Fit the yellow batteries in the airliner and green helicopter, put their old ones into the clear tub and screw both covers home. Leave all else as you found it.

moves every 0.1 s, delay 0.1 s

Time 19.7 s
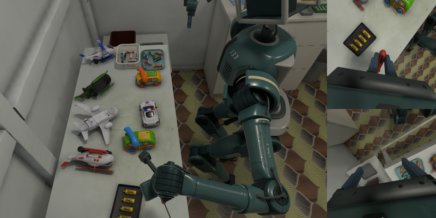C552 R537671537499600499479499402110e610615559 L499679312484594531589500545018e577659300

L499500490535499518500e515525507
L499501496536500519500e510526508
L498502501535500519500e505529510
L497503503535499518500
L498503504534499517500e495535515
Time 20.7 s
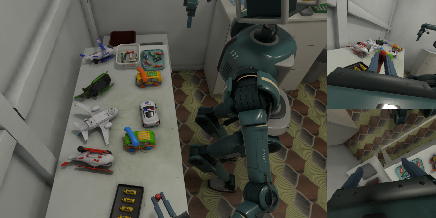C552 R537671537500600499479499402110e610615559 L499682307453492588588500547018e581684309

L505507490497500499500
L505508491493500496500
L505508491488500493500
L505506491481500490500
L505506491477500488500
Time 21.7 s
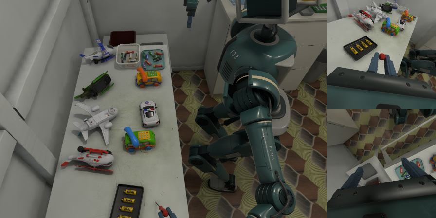C552 R537671537499600499479499402110e610615559 L505689297461556573588500547017e585666302

L502503496475500488500
L499497503476500487500
L494492511476500487500e492485496
L490490518476500488500e485486496
L488489522476500488500e479484496
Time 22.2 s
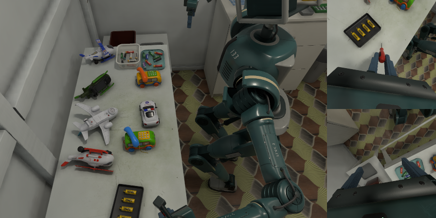C552 R537671537499600499479499402110e610615559 L504688298478588543588500547017e585659301

L488491524477500488500
L489494523479500489500
L492497517485500491500
L494499511490500494500
hold
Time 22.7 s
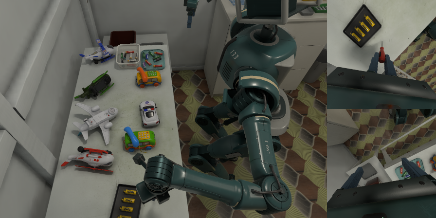C552 R537672537500600499479499402110e610615559 L498684309499600502588500547017e570650299

L499501501
L500501500500500500500
L500501500
L500502500
L500504500
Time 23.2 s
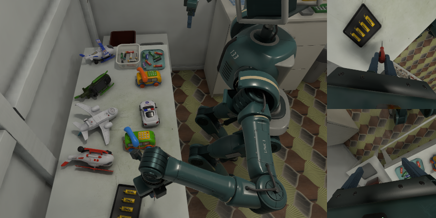C552 R537671537499600499479499402110e610615559 L498684310500600499588500547017e569650299

L499507501
L499512503
L498517504
L498518503
L499515502
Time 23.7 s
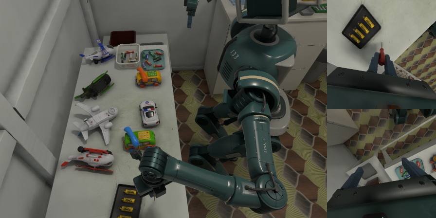C552 R537672537499600499479499402110e610615559 L497687312500600499588501547017e569649299

L499513502
hold
L500506500
hold
hold
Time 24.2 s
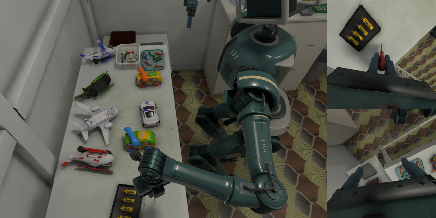C552 R537672537499600499479499402110e610615559 L496690313500600499588501547017e569649299

hold
L500504499501500499491
L500504499501500499491
L501504500500500500491
hold
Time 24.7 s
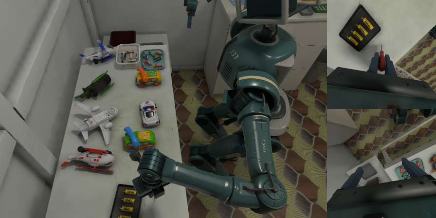C552 R537672537499600499479499402110e610615559 L496690312500600500588500547017e569649299

hold
hold
hold
hold
hold
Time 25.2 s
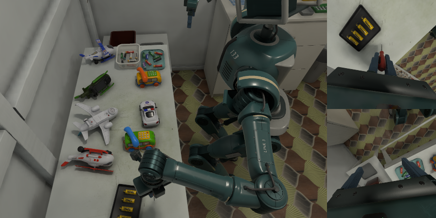C552 R537672537499600499479499402110e610615559 L496690313500600500588501547017e570649299

R498501501500500501500
R496502503500499503500
R493504506501498504500
R490506508501497506500
R488508510501496508500e505509503
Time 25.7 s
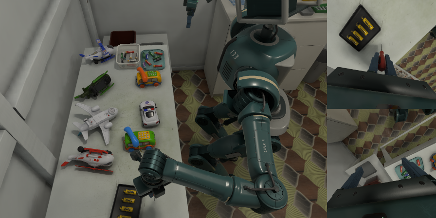C552 R535673539495600500481499402110e611618560 L496690313500600500588501547017e570649299

R485509513502496509500e505512504
R482509514503495511500e505517505
R480511515504493513500e506520505
R477511515505492514500
R474511515506490515500
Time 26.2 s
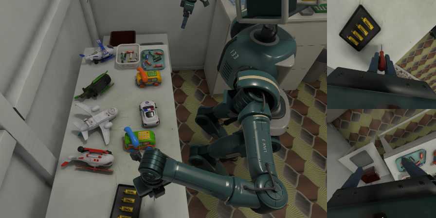C552 R527678546476597502490500400110e613625562 L496690313500600500588501547017e570649299

R472511515507489516500
R469511512508488517500
R466510508510486518500
R463509504512485519500
R460506498514483520500e492540501
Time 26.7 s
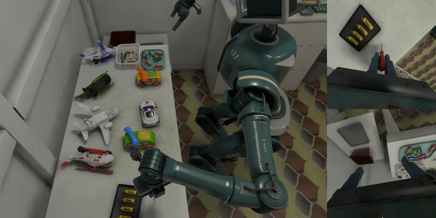C552 R509684553443582506513516402110e613647565 L496690313500600500588501547017e570649299

R458503491516482521500e489532499
R457498484517482522500e485534497
R456495476518482523500e482537495
R456489470519483524500e478536493
R458484464518484524500e475532492
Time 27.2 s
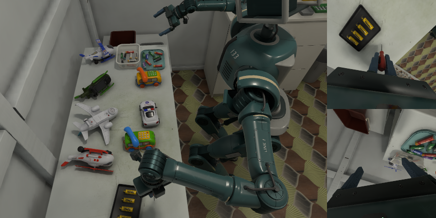C552 R488684546415553502529550418110e606663564 L496690313500600500588501547017e570649299

R459480458517484524500e471529490
R462476453516486524500e468526488
R465473448514486524500e465522487
R469472443513486523500e462517486
R473472438513485522500e460511485
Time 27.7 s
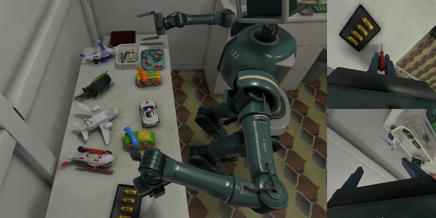C552 R465671518402507483515585449110e585680556 L497690313500600500588501547017e570649299

R477471431513484520500e459506484
R482473426513483519500e458502482
R488477421514482518500e458498481
R495482418517480516500e459493481
R501487415519480515500e459488480
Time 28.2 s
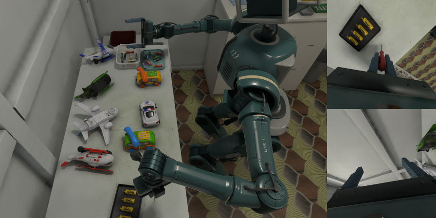C552 R456657478415480450492596475110e562681545 L496690313500600500588501547017e570649299

R506494415521480514500
R510502417524480513500
R513509423526481512500e466478477
R515516430527482512500
R514523439529484511500e472475476
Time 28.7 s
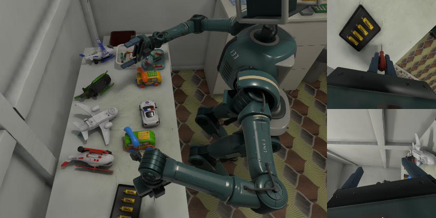C552 R463658433446492417469594511110e542671532 L496690313500600500588501547017e570649299

R512528448530487511500e474469477
R509531457531489511500e477469476
R505531467531491511500e480471475
R500530477530493512500e483472475
R495528485529496512500e487472477
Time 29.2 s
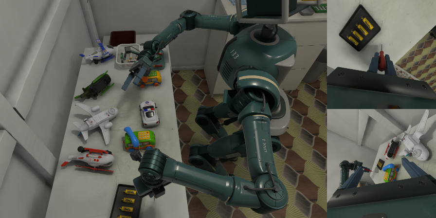C552 R468674409463532413442566549110e530655518 L497690313500600500588501547017e570649299

R492524492528498513500
R488520498526499513500
R485515502524500513500
R484509504522501513500
R483504506520502512500
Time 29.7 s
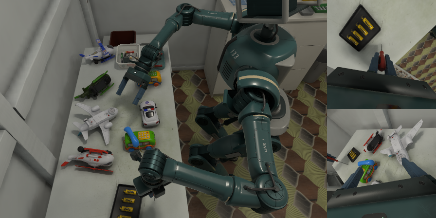C552 R462685407452560435429518568110e526641506 L496690313500600500588501547017e570649299

R483501508518502512500
R484499508515502511500
R486497507513502510500e500486488
R488495505511502509500e500486488
R490494504509502508500e500490490
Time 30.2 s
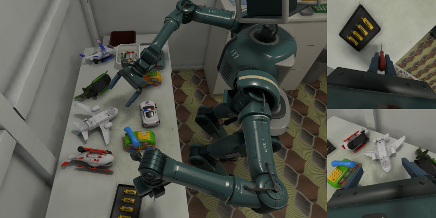C552 R453685411436563456432481571110e525633498 L497690313500600500588501547017e570649299

R492496503506501506500e500494493
R494498503504501503500
hold
R499499500501500501500
hold
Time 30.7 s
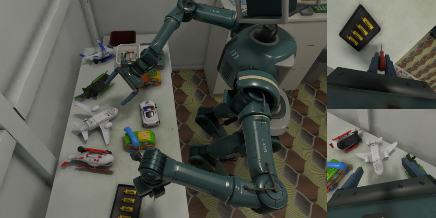C552 R450683412431562463435470570110e525631496 L497690313500600500588501547017e570649299

hold
hold
hold
R499505498500500500485
R498510498500500500471
